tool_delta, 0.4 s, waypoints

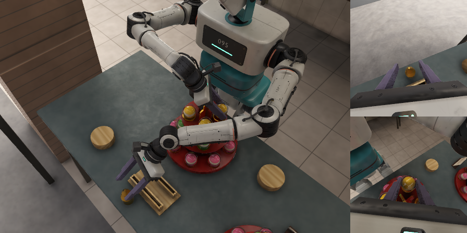R 178 825 641, 57 82 -1, -1 0 -100, 48. L -172 933 385, -61 72 -33, -48 0 88, 70. Base. Camera 1832, 0 80 60, 100 0 0

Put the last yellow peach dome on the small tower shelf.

R498500503500500499497 L492498509501499499500 B499500500
